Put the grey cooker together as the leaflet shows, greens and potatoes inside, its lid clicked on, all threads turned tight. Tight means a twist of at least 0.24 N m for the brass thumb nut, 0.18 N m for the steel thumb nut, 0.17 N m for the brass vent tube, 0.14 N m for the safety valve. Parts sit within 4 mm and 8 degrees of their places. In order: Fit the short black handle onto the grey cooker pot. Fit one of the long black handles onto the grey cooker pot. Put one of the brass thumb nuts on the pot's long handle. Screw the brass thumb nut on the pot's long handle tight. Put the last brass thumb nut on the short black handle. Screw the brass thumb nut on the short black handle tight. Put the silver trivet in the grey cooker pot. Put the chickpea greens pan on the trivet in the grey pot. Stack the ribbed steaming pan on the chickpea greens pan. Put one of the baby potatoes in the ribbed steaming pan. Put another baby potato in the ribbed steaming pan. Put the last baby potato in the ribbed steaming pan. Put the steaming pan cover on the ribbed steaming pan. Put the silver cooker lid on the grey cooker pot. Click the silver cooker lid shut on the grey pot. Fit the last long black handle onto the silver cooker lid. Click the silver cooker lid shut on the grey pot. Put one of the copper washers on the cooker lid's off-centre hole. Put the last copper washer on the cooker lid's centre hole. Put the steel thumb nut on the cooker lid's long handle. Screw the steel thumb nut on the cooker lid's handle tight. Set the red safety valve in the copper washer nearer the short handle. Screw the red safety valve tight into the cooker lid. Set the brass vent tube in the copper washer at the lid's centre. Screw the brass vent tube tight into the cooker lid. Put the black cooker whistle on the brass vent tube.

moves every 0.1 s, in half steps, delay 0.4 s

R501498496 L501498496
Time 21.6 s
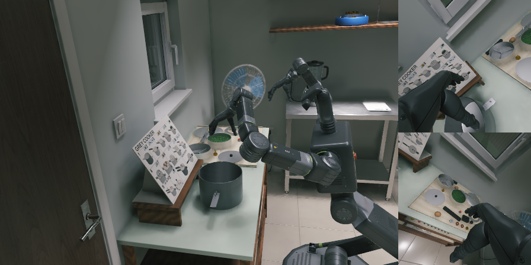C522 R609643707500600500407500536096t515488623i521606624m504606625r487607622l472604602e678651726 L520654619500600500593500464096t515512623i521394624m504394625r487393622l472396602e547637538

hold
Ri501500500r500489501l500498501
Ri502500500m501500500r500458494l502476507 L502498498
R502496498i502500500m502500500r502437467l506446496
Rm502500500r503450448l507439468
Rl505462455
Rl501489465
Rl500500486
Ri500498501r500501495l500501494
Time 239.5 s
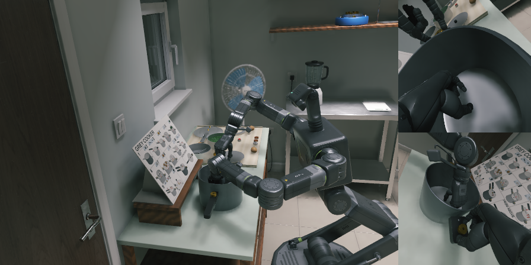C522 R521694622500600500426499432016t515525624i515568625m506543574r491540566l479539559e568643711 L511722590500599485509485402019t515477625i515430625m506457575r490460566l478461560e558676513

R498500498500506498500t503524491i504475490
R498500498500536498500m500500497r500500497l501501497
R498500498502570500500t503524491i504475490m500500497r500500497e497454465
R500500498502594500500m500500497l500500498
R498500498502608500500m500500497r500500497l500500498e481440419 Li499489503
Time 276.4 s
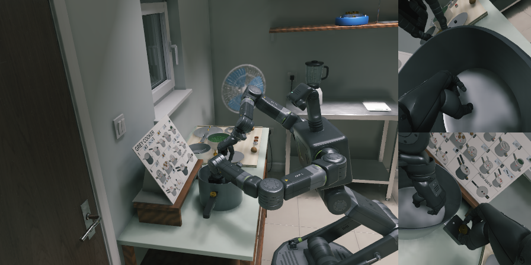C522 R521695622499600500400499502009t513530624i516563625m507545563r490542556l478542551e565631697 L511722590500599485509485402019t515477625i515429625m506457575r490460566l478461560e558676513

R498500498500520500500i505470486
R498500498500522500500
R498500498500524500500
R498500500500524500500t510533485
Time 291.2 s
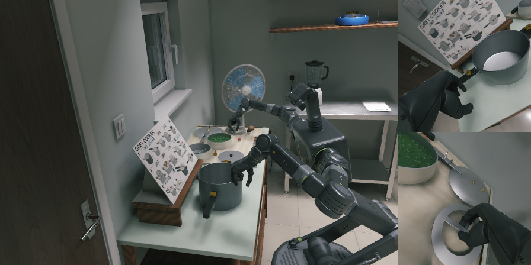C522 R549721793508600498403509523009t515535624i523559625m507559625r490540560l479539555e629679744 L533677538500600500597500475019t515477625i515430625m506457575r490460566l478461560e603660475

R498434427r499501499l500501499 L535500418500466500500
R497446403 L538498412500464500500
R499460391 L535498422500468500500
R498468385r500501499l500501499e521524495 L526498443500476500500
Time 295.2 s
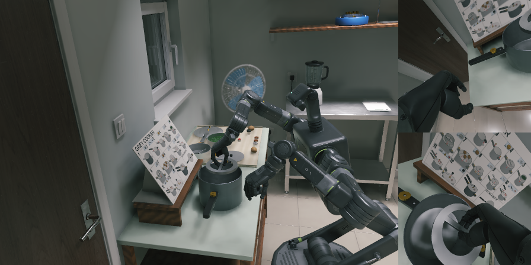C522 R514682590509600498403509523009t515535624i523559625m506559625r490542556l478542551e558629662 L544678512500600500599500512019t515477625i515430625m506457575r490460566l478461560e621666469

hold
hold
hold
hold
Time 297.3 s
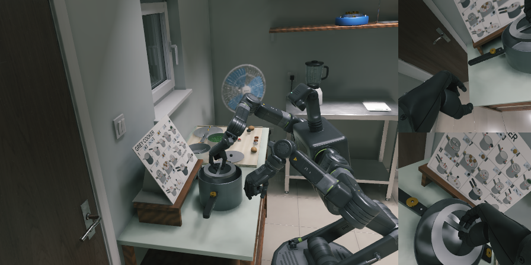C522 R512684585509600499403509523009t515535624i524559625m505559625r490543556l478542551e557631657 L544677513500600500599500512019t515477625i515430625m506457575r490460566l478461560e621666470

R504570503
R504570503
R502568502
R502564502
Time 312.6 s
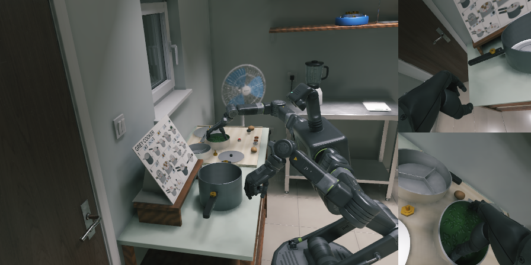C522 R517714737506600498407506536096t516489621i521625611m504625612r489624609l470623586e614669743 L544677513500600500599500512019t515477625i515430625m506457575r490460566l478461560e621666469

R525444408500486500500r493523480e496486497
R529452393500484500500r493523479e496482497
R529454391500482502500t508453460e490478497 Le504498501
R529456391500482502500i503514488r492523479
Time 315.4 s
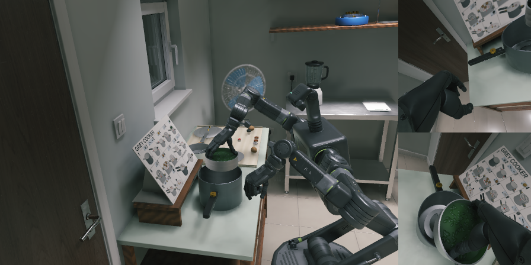C522 R518675595504600503411505456096t519492622i521629608m504629610r489627608l470623586e561629684 L544677513500600500599500512019t515477625i515430625m506457575r490460566l478461560e620666470

R499496496
hold
Ri504507495m499514491
hold
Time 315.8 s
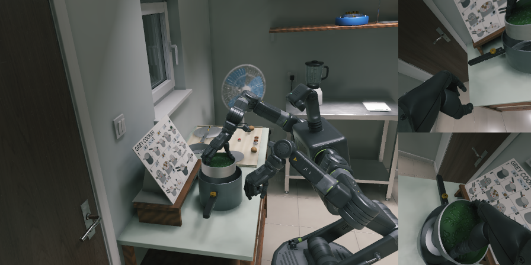C522 R515675584503600503414504449096t519492622i522628609m503629610r488626608l470623586e557631672 L544677513500600500599500512019t515477625i515430625m506457575r490460566l478461560e620666470

Rt509452460m500514491
R502494502500500500500
Ri504506495
Ri503506495
Rm501514491
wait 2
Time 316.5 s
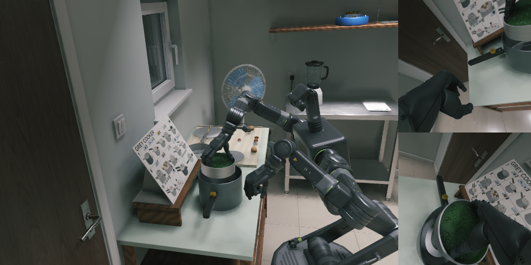C522 R514675583503600503414504449096t519492622i522628609m503628610r488626608l470623586e557631671 L544677513500600500599500512019t515477625i515430625m506457575r490460566l478461560e620666470

R505508509499500496500
R508522513499500494500i502506495m502514491
R506540513i502506496e493514509
R505554507500500498500e492516503
R504562503e488522498
R504566501e486528500
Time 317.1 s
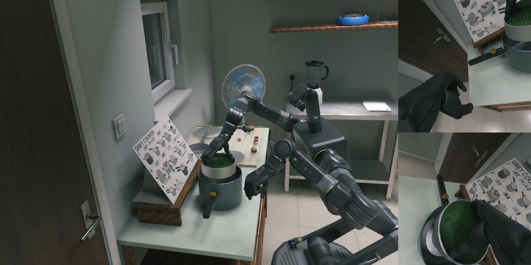C522 R515676584505600502414506449096t519492622i522628609m503628610r488626608l470623586e557631672 L544677513500600500599500512019t515477625i515430625m506457575r490460566l478461560e620666470

R502564502i501506496m503513492e488526502
R502564502e488528502
R504564503e488528500
R502562502r486525475e488524496
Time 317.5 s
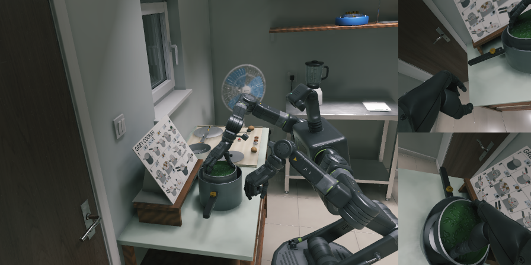C522 R515688585507600503414507449096t519492622i522628609m503628610r488626608l470623586e555635673 L544677513500600500599500512019t515477625i515430625m506457575r490460566l478461560e620666470

R502548502i501505496
R502534500i500505496m504513492
R504522501
R504516503
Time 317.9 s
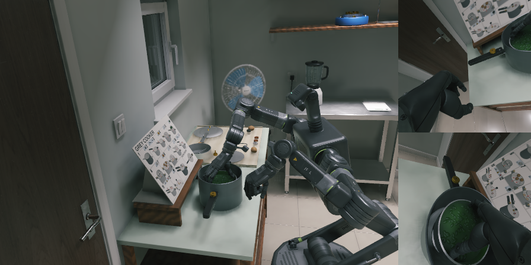C522 R515702585507600502414507449096t519492622i522628609m503628610r488626608l470623586e552641674 L544677513500600500599500512019t515477625i515430625m506457575r490460566l478461560e620666469

R502514502
R502510502
R502504502m505513492
Ri499505496
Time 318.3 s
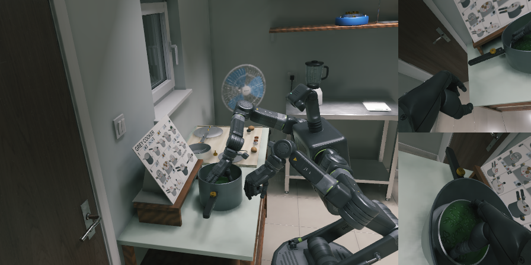C522 R515710585507600502414507449096t519492622i522628609m503628610r488626608l470623586e551645673 L544677513500600500599500512019t515477625i515430625m506457575r490460566l478461560e620666470

hold
hold
hold
Rm506513492
hold
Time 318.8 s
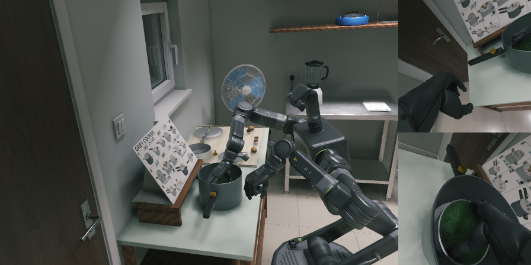C522 R515712585507600502414507449096t519492622i521628609m503628610r488626608l470623586e550646673 L544677513500600500599500512019t515477625i515430625m506457575r490460566l478461560e620666470

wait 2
R500500500t500469484i500500501m502502500r496507497l501497503
Rt498486494i499495503m501498501r499499502l501496505
R498500498t498505501i499488506m501494502r499498502
R500500498t505517503i499481509m500489505r499499502l501498503
R499496496t500494497i500500501m500501501r500499501
R499492496t498481492i501504500m500500503r500495504l501495504
R496490497t496479493i501505500m500500503
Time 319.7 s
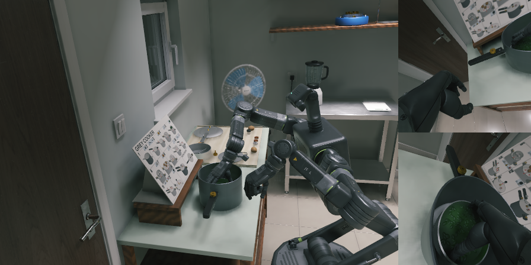C522 R515712585506600502414506449096t516489622i521624611m504625612r488623611l471620589e550646673 L544677513500600500599500512019t515477625i515430625m506457575r490460566l478461560e620666470

R498490498m500497503
R500494500t500502501i500496502m500499500
Rt501518504i500488504m500495501
Rt501520504i500488504
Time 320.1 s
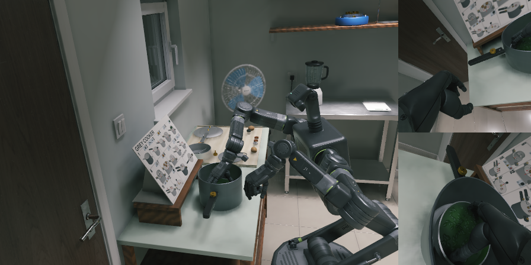C522 R514712584507600502414507449096t516486620i521619615m504620616r487620614l472614595e550646672 L544677513500600500599500512019t515477625i515430625m506457575r490460566l478461560e620666470

Rt500489496i500504499m500502501
Ri500509497m500504500
Rt500481494
hold
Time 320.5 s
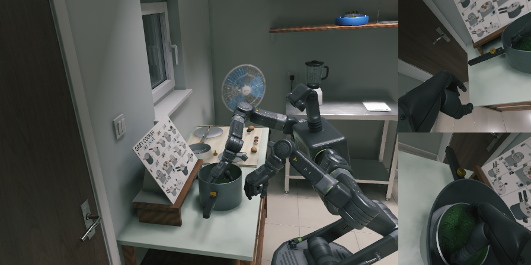C522 R514711583507600502414507449096t515493622i521610620m504614618r487618615l473612597e550646671 L544677513500600500599500512019t515477625i515430625m506457575r490460566l478461560e620666470

Rt498495498i500499501m500500501r500499501l499499501
Rt500502502i500493504m500494504r500493504l499491506
Rt501507504i500488507m500489506r500488506
Ri500488506m500489505r500489505
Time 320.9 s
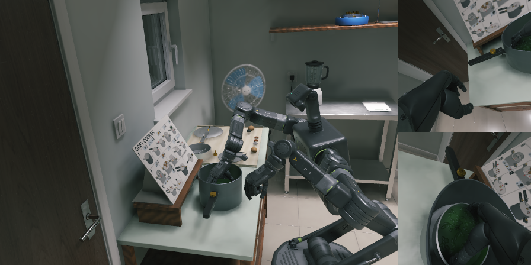C522 R514711583507600502414507449096t515482619i521617618m504616619r487617615l473612597e550646671 L544677513500600500599500512019t515477625i515430625m506457575r490460566l478461560e620666470

Rt501504502i500494503m500495502r500496502
Rt500504502m500499500r500497501
Rt500518504i500492503m500495501
Rt501536504i499482504m500490502
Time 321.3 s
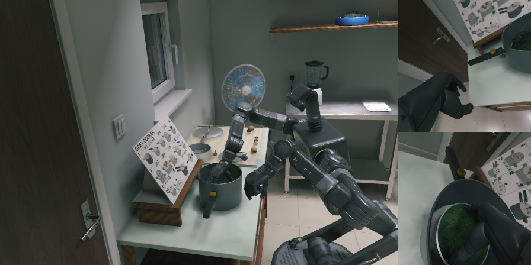C522 R514711583507600502414507449096t515485622i521609623m504609624r487608620l472603602e550646671 L544677513500600500599500512019t515477625i515430625m506457575r490460566l478461560e620666470

Rt500498500i500501500m500497501l501498501
R502492502i500507498m500498500
R502484502
R502474502
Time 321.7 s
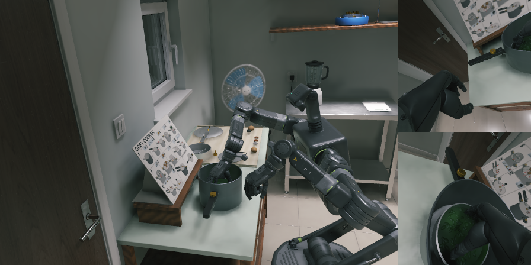C522 R514711583506600502414507449090t515498626i521600626m504606625r487604622l472603603e550646671 L544677513500600500599500512019t515477625i515430625m506457575r490460566l478461560e620666470

R502472502m500501500
R502480502
hold
hold
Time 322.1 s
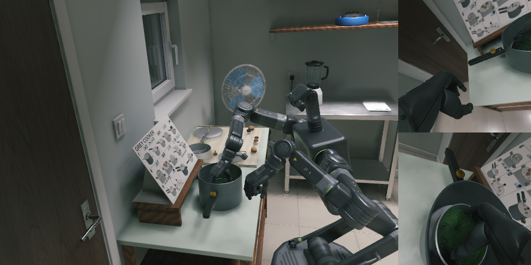C522 R514709583507600502414507449095t515492624i521603625m504603625r487604622l473601604e550646671 L544677513500600500599500512019t515477625i515430625m506457575r490460566l478461560e620666470

hold
hold
hold
R501498504
hold
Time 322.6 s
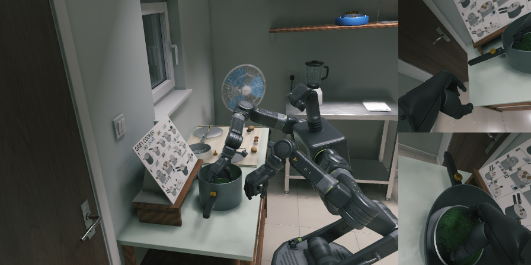C522 R514706583507600502414507449096t515491624i521603625m504603625r487604622l473601604e551644672 L544677513500600500599500512019t515477625i515430625m506457575r490460566l478461560e620666470

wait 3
Rt500499500i501501500r500497500
Rt500498500i502502500m501501500r500477498l500491504
Rt500498500i502502500m501502500r501444478l504460502
Rt500498500i502501500m502503500r503443453l507440480
Rr503466449l506452455
Ri501501500r502492468l504480456
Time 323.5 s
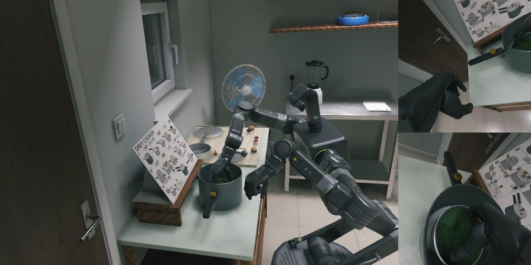C522 R514706584507600502414507449096t515490624i521604625m504603625r487601622l473601604e551644672 L544677513500600500599500512019t515477625i515430625m506457575r490460566l478461560e620666470

Rl500499475
Rr500500497l500501495
Rl500500498
Rr500500499
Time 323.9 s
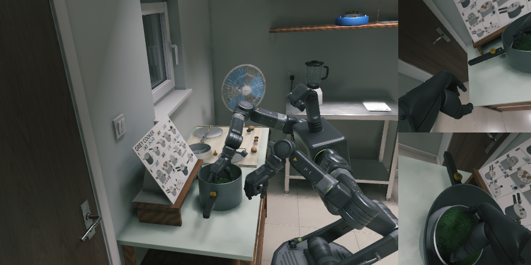C522 R514706584507600502414507449096t515488623i524605625m506606625r490540572l479537574e551644672 L544677513500600500599500512019t515477625i515430625m506457575r490460566l478461560e620666470

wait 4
R502480502
R502458502
R501428506
R500410514e518460504
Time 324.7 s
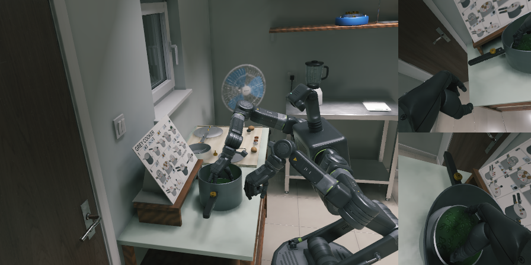C522 R514706584507600502414507449096t515488623i524606624m506606625r490540566l479539560e551644672 L544677513500600500599500512019t515477625i515430625m506457575r490460566l478461560e620666470

R496400532500502500500
R489406551500504502500t500508502i500495501m500497500
R484424575500504502500t500514502i500489501m500492500
R479442592500504502500t500516501i500486501m500488500e524488564
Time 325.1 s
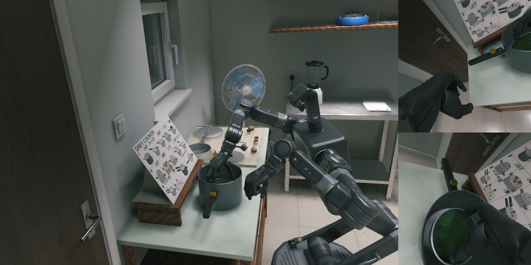C522 R514696584507600502414507449096t515488623i524606624m506606625r490540566l479539560e552642672 L544677513500600500599500512019t515477625i515430625m506457575r490460566l478461560e620666470

R476462604500506500500t500512500i500488500m500488500e525498572
R475474608500506502500t500510500i500489500m500488500e524508574
R475486608500506502500t500512500i500489500m500488500e525512570
R475490610500506502500t500514500i500489500m500488500e527518570
